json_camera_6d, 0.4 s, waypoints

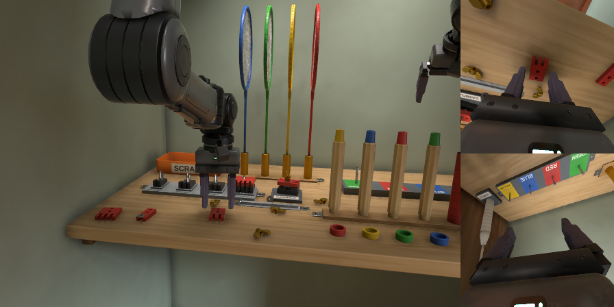R 498 -133 823, 18 68 71, -94 -10 33, 94. L -27 109 800, -1 97 22, -100 -2 5, 48. Base. Camera 318, 1 -97 -22
{"right": {"position": [0.498, -0.133, 0.823], "rotation": [-0.292, 0.729, -0.619, -0.940, -0.100, 0.326], "gripper": 0.094}, "left": {"position": [-0.027, 0.109, 0.800], "rotation": [-0.055, 0.223, -0.973, -0.998, -0.020, 0.052], "gripper": 0.048}, "base": [0.000, 0.000, 0.000]}

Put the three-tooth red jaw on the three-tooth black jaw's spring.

{"right": {"position": [0.499, -0.134, 0.823], "rotation": [-0.292, 0.729, -0.619, -0.940, -0.100, 0.326], "gripper": 0.094}, "left": {"position": [-0.028, 0.129, 0.804], "rotation": [-0.062, 0.219, -0.974, -0.998, -0.021, 0.059], "gripper": 0.048}, "base": [0.000, 0.000, 0.000]}
